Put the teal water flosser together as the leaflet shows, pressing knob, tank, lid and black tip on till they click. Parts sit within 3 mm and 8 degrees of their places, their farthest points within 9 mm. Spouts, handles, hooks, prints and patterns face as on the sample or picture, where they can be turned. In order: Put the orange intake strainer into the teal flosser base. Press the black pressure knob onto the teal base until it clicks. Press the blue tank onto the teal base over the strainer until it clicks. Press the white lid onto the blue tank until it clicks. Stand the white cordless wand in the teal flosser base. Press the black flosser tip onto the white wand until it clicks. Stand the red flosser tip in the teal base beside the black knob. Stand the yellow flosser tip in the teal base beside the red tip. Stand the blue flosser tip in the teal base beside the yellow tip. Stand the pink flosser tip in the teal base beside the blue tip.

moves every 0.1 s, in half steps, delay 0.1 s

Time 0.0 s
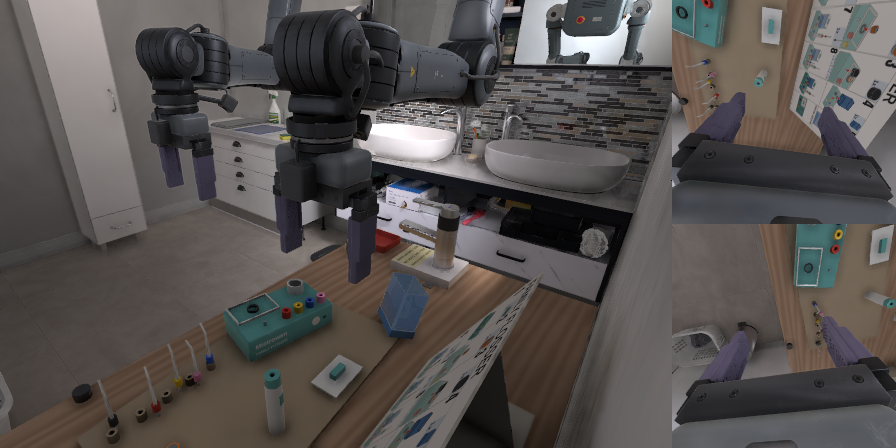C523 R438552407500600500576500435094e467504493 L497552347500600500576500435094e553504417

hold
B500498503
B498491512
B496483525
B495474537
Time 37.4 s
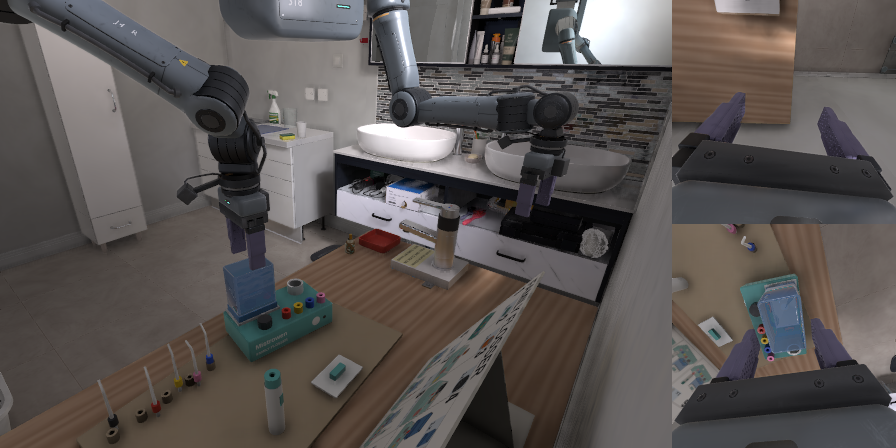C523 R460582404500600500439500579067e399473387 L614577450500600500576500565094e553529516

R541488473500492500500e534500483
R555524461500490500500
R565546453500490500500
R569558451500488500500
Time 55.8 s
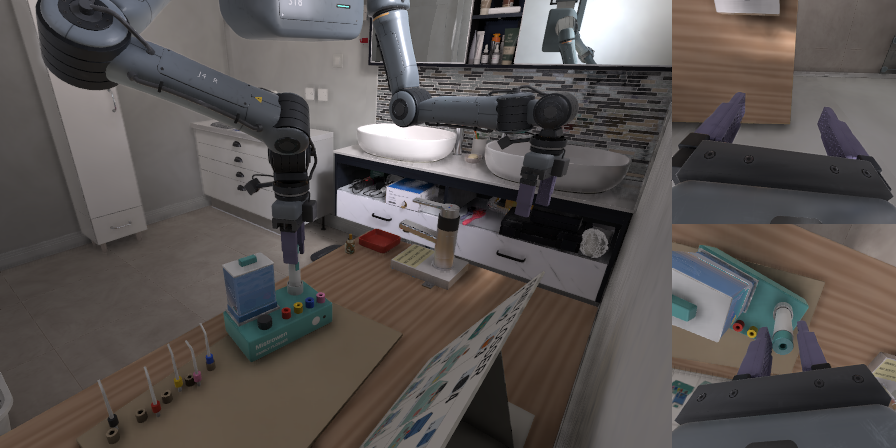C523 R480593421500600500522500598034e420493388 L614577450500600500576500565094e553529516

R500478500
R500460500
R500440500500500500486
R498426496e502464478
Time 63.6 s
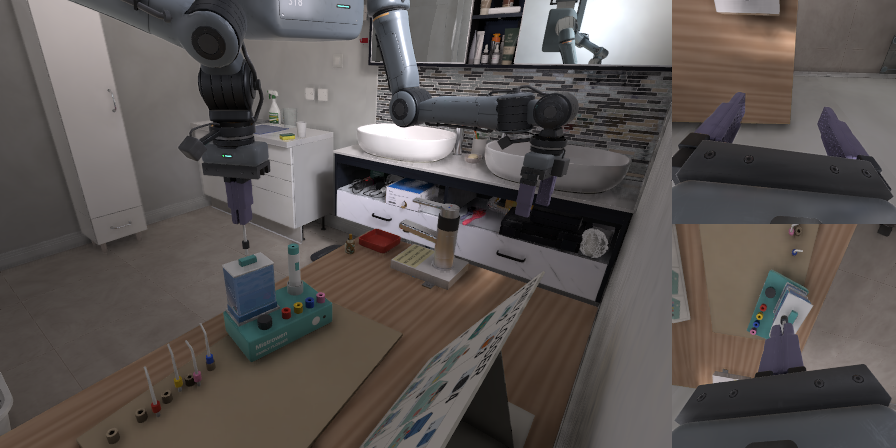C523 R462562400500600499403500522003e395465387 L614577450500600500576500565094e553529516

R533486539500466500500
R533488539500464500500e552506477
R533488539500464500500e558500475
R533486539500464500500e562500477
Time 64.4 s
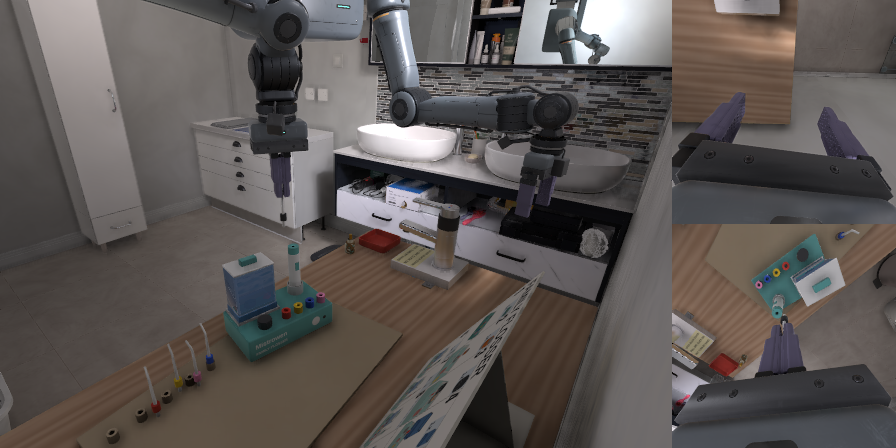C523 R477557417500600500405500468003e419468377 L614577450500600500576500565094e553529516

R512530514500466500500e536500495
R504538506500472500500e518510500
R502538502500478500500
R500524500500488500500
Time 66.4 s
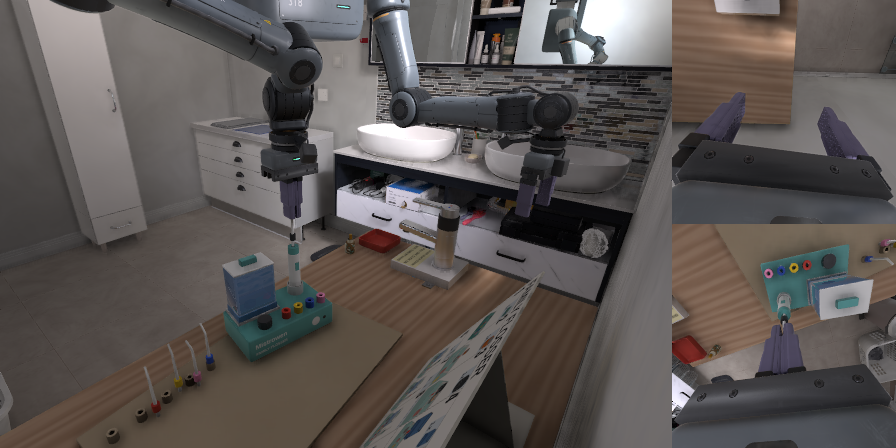C523 R480570420500600500421500439003e428473377 L614577450500600500576500565094e553530516

R500514500
hold
hold
R500510502
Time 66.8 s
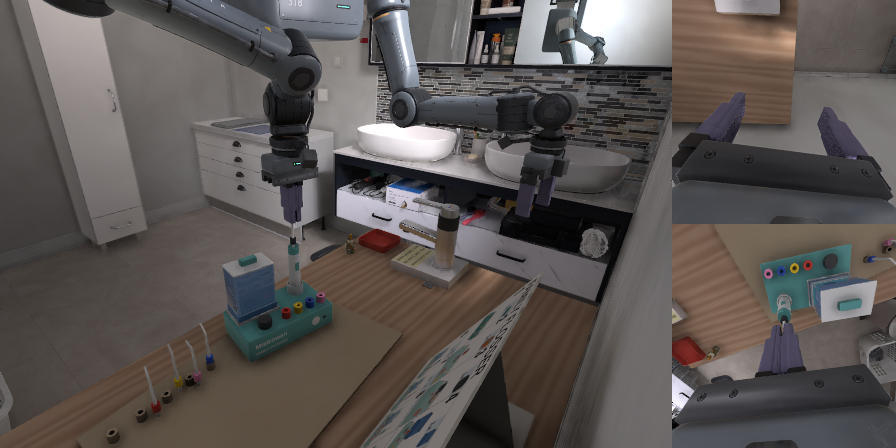C523 R480571420500600500421500439003e428473377 L614577450500600500576500565094e553530516

R500516502
R498524500
R498528500
R498524502
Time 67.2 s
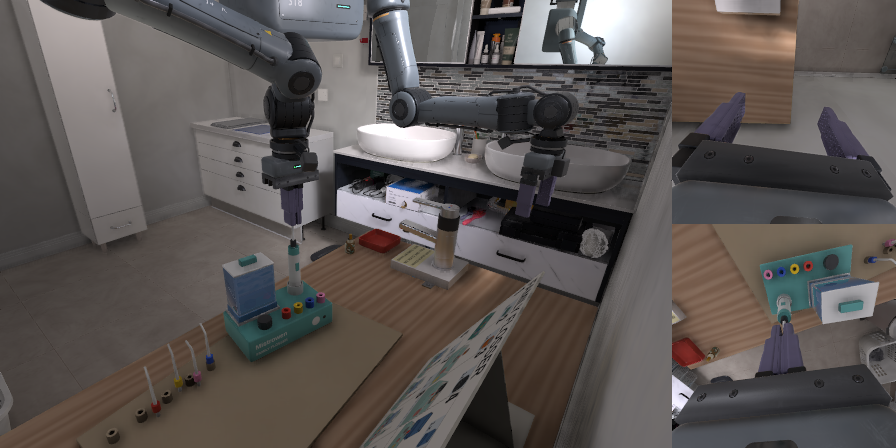C523 R480573420500600500421500439003e428474377 L614577449500600500576500565094e553530516

hold
hold
R498512502500502500513
R498504502
R498502504
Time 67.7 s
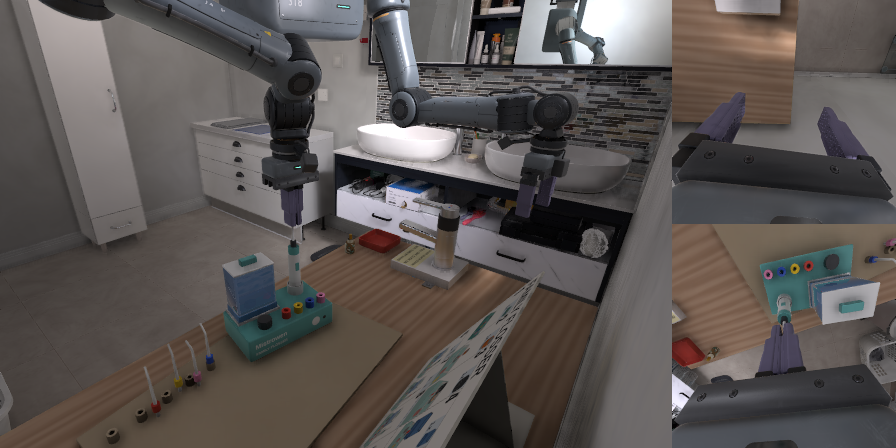C523 R480573420500600500421500439003e428474377 L614578450500600500576500565094e553530516

R498500502
R498492502
R500478502
R500456500
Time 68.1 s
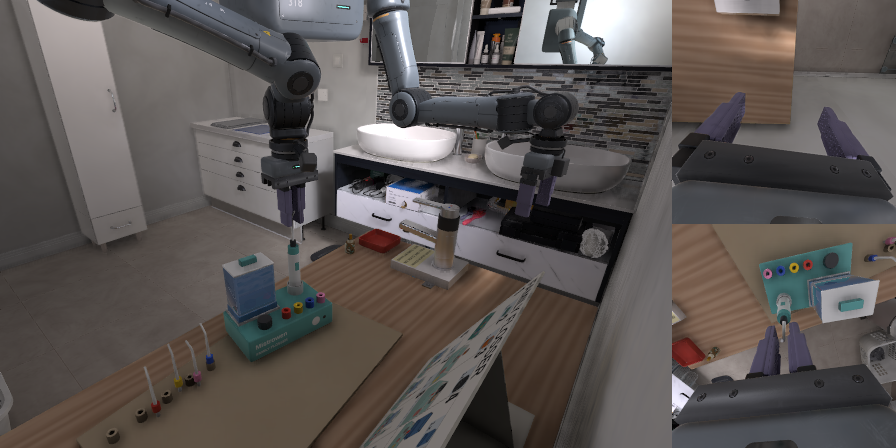C523 R480572421500600500421500439016e428473377 L614577450500600500576500565094e553530516

R498442494500500500504 L500500500
R488448484
R479464470
R463494451e432470509
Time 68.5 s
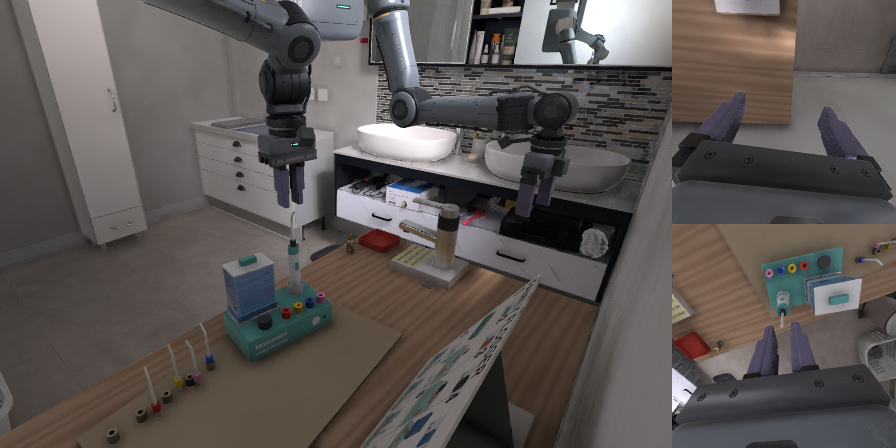C523 R479561419500600500421500439020e425468376 L614577450500600500576500565094e553530516

R453524435
R445542427
R441548423
R441550421
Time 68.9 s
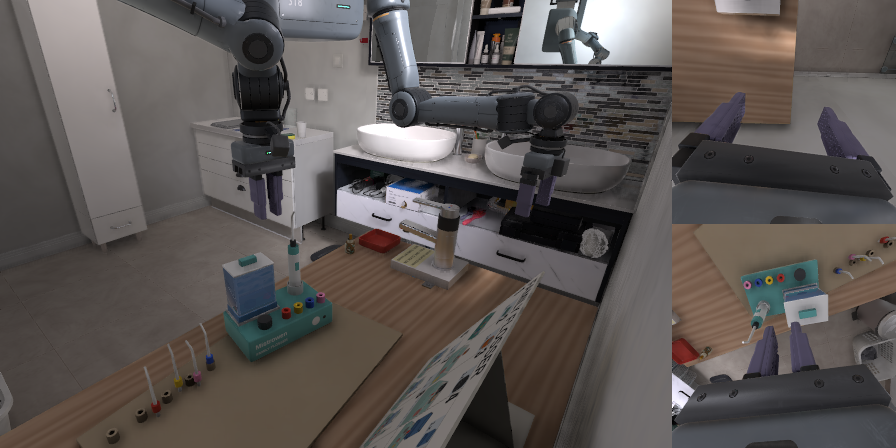C523 R467566404500600501421500439020e403463382 L614577450500600500576500565094e553529516

R441550421
R441552421498502500500
R443550421
R443550421
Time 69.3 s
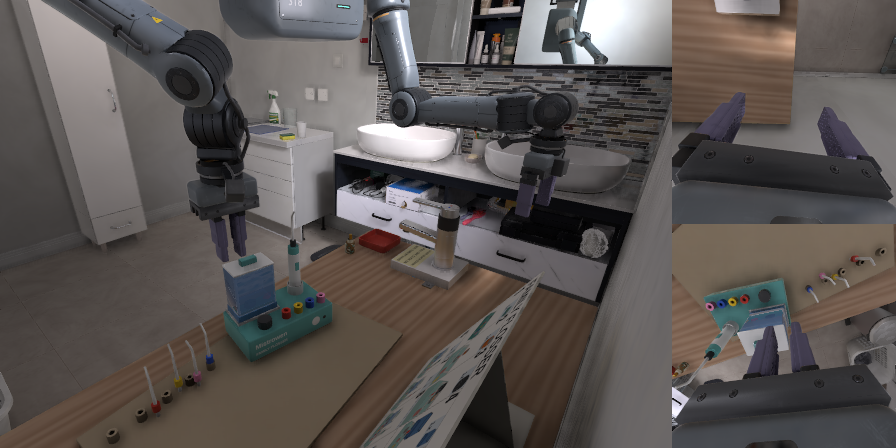C523 R454578386500600500420500440020e395463387 L614577450500600500576500565094e553529516

R443550421
R443550421e500502500
R443550423500502498500e508506496
R449546427
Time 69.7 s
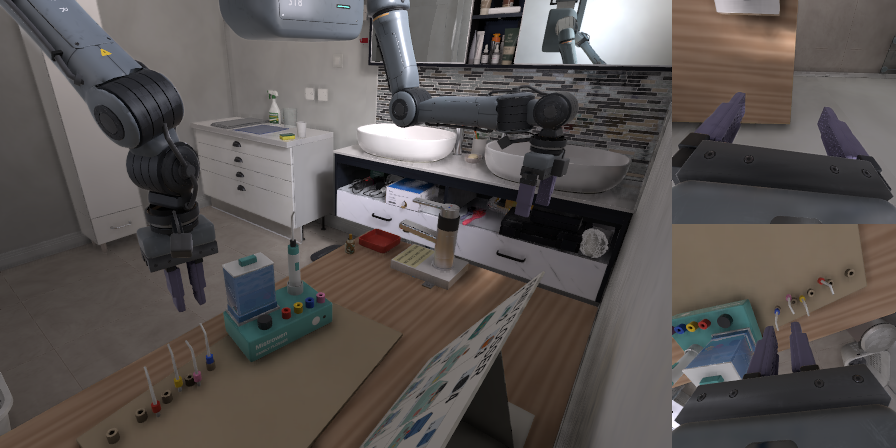C523 R441589368500600500420500440020e395464387 L614577450500600500576500565094e553530516

R455542439
R467534455
R480524474
R492512488
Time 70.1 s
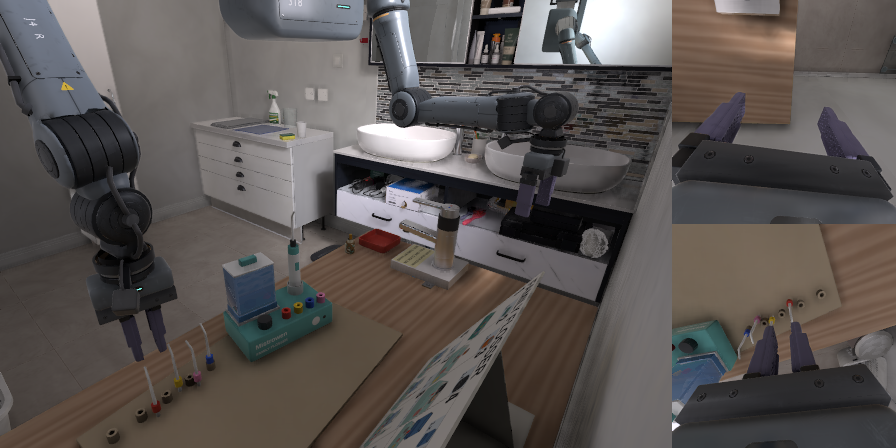C523 R432598356501600500420501441020e398468386 L614577450500600500576500565094e553530516

hold
hold
R498510500500498500500
R498524502500496502500
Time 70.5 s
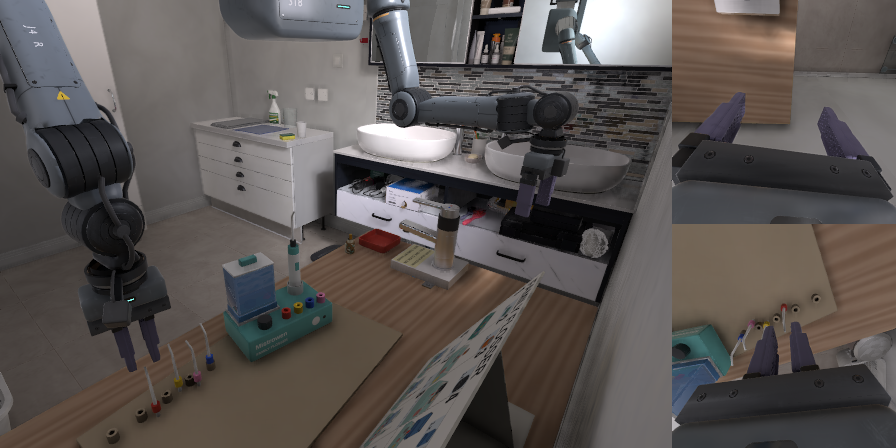C523 R431598356501600500420501441020e399468385 L614577450500600500576500565094e553530516

R500538502
R502546502498498500500
R500536502
R500522500500500500480
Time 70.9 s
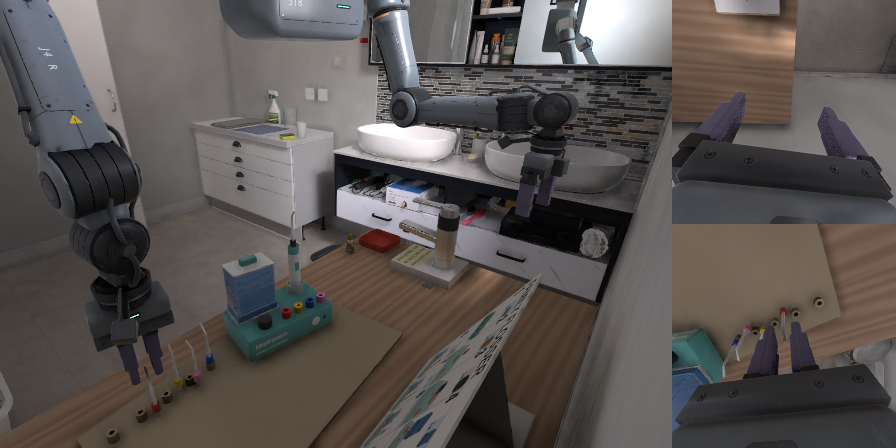C523 R431606356500600500421500439020e403473385 L614577450500600500576500565094e553530516

R500510498
hold
hold
hold
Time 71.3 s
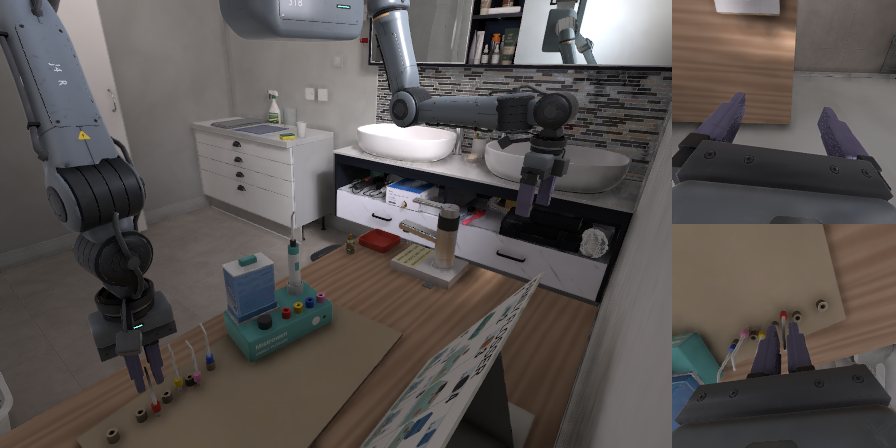C523 R431609356500600500421500439003e404475384 L614577450500600500576500565094e553530516

hold
hold
hold
R500492500
R500484500
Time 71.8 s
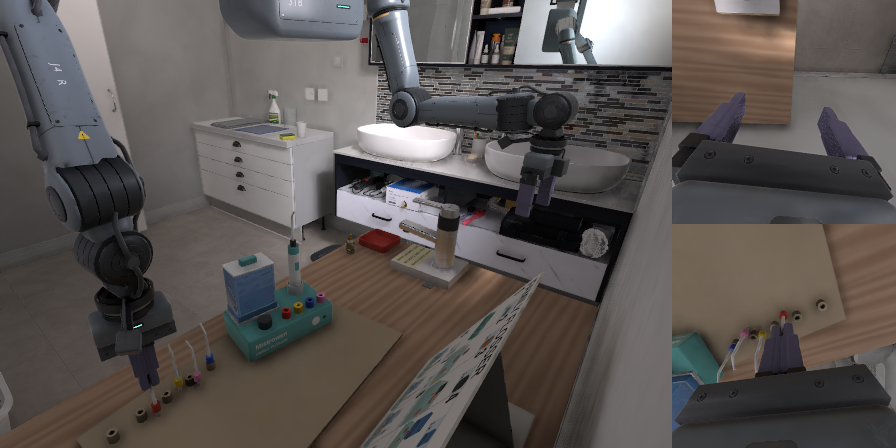C523 R431609356500600500421500439003e404475385 L614577450500600500576500565094e553530516

R500470500500504500500
R500460500500510500500
R500456498500518500500
R500458500500526500500
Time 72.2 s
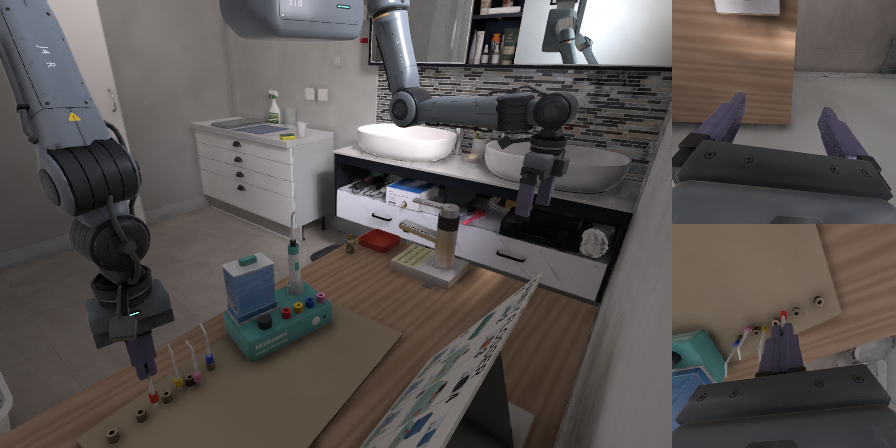C523 R431602356500600499418500443003e399470386 L614577450500600500576500565094e553530516

R500458500500532500500
R500460502502536500500
R500460500502538500500
R500460498500538500500
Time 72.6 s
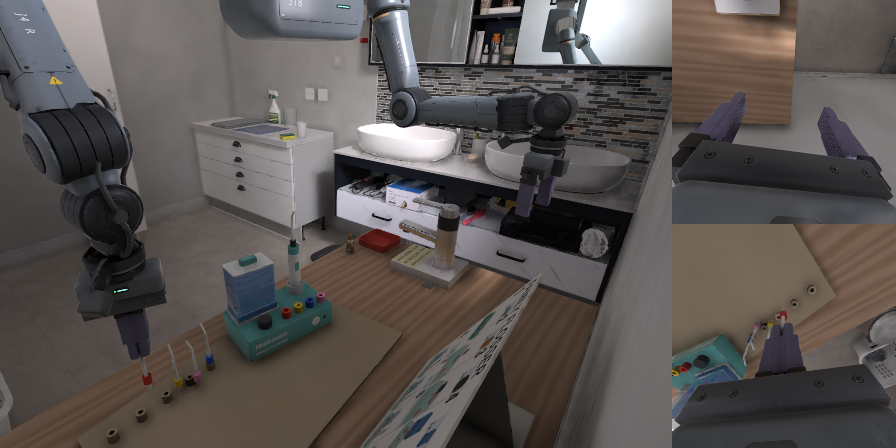C523 R431592356500600500406500466003e394465388 L614577450500600500576500565094e553530516

R500462500500536500500
R500462502500536500500
R500460500500536500500
R500460498500536500500
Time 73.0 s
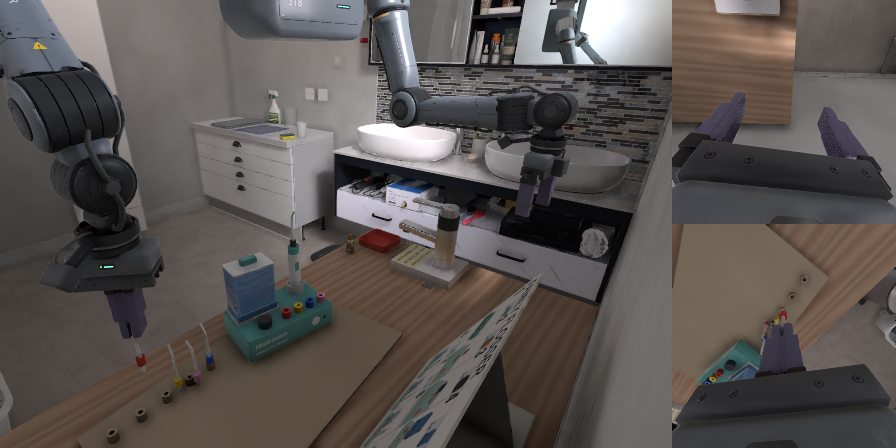C523 R431585356500600500400500491003e390462389 L614577450500600500576500565094e553530516

R504466502500538500500
R508472506500538500500
R512482512502536500500
R518490516502536500500
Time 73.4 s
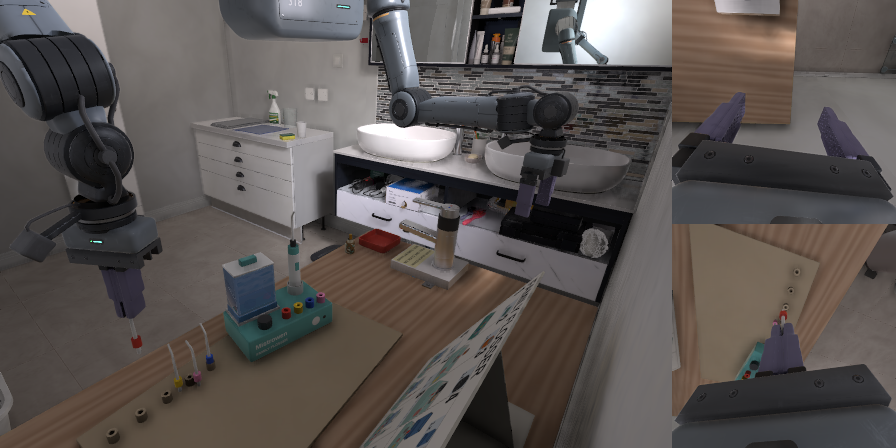C523 R432577357500600499402500520003e387459391 L614577450500600500576500565094e553530516

R524500522500536500500
R528504527500536500500
R528506527500536500500
R528506525500536500500e514504490
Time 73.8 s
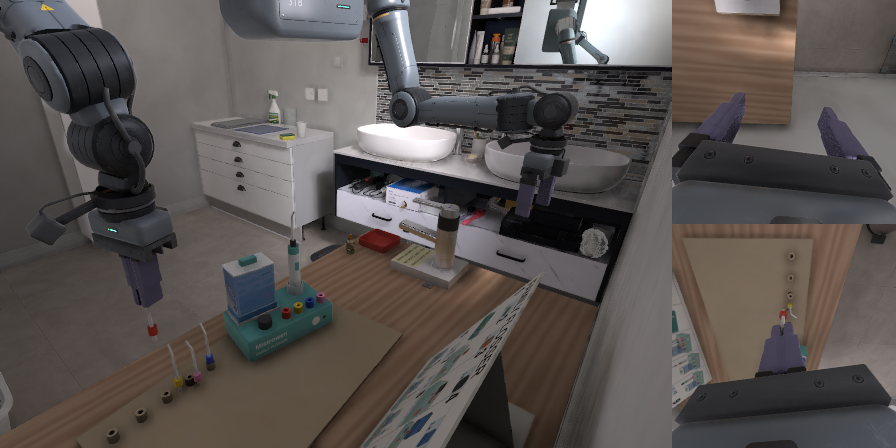C523 R438576362500600500413500549003e388460391 L614577450500600500576500565094e553530516

R528506527500538500500e514502490
R530506527500538500500
R528506527500536500500
R528506527500536500500
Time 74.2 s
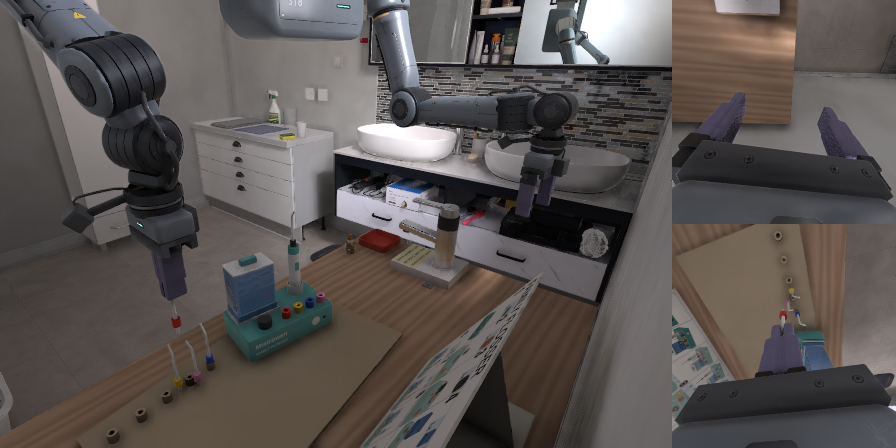C523 R444577368500600500431500572003e391461389 L614577450500600500576500565094e553529516

R528506527500536500500
R528506527500538500500
R528506525500538500500
R528506525500536500500
